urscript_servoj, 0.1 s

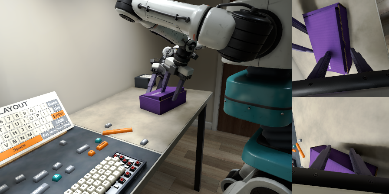R joints 87 19 -105 62 -52 54 27, 571 9 41, -2 57 -82, 3 -82 -57, 60. L joints 110 15 -115 118 -103 69 16, 427 36 83, 37 1 -93, -93 -2 -37, 64. Torso joints 329. Base. Camera -109 683 367, 69 -64 -33, -69 -72 -4
servoj([1.5207, 0.3239, -1.8370, 1.0771, -0.9159, 0.9504, 0.4638]) # right
rq_move(136) # right
servoj([1.9278, 0.2689, -2.0050, 2.0510, -1.8047, 1.2031, 0.2837]) # left
rq_move(127) # left
set_torso([0.329])
set_base([0.000, 0.000, 0.0000])

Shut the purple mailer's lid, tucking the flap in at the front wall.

servoj([1.5213, 0.3234, -1.8371, 1.0761, -0.9161, 0.9508, 0.4641]) # right
servoj([1.8984, 0.2804, -2.0038, 2.0129, -1.7570, 1.1837, 0.2218]) # left
set_base([0.000, 0.000, 0.0002])
